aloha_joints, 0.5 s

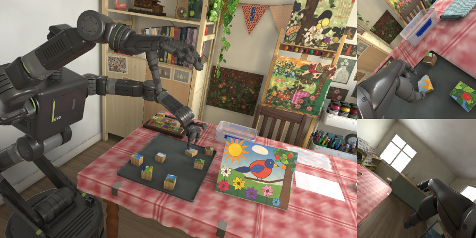R joints 140 26 -91 41 -90 50 -172, 749 -244 551, 63 8 -77, 76 15 63, 96, tips 15 -12 123, 21 106 124, 4 106 125, -13 107 122, -28 104 102. L joints 103 27 -96 62 59 -101 112, 665 302 63, 0 0 -100, -18 -98 0, 34, tips 15 -13 125, 15 -81 126, 7 -43 74, -10 -40 66, -21 -39 59. Torso joints 156. Base. Camera 960 -785 702, -31 86 -41, 91 39 12
[1.800, 0.475, -1.668, 1.078, 1.033, -1.766, 1.953, 0.36, 0.015, -0.013, 0.125, 0.015, -0.081, 0.126, 0.007, -0.043, 0.074, -0.010, -0.040, 0.066, -0.021, -0.039, 0.059, 2.435, 0.454, -1.589, 0.718, -1.573, 0.869, -3.002, 1.00, 0.015, -0.012, 0.123, 0.021, 0.106, 0.124, 0.004, 0.106, 0.125, -0.013, 0.107, 0.122, -0.028, 0.104, 0.102, 0.156, 0.000, 0.000, 0.000]

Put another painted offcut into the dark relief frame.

[1.764, 0.473, -1.670, 1.073, 1.017, -1.740, 1.970, 0.36, 0.015, -0.013, 0.125, 0.015, -0.082, 0.126, 0.007, -0.043, 0.074, -0.010, -0.040, 0.066, -0.021, -0.038, 0.059, 2.435, 0.454, -1.589, 0.717, -1.573, 0.869, -3.003, 1.00, 0.015, -0.012, 0.123, 0.021, 0.106, 0.124, 0.004, 0.106, 0.125, -0.013, 0.107, 0.122, -0.028, 0.104, 0.102, 0.156, 0.000, 0.000, 0.000]
